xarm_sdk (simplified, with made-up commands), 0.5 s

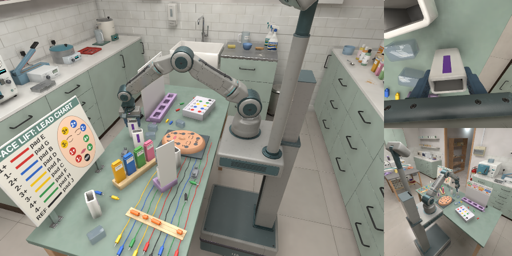R 686 59 82, 6 -17 -98, 95 31 1, 58. Base. Camera 61 1022 831, 22 -78 -58, -96 -27 -1
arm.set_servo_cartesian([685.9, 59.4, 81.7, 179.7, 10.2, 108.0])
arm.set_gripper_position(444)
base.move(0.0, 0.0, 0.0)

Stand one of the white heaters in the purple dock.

arm.set_servo_cartesian([672.4, 36.0, 132.7, 180.0, 10.1, 114.9])
arm.set_gripper_position(366)
base.move(-0.1, 0.0, 0.0)
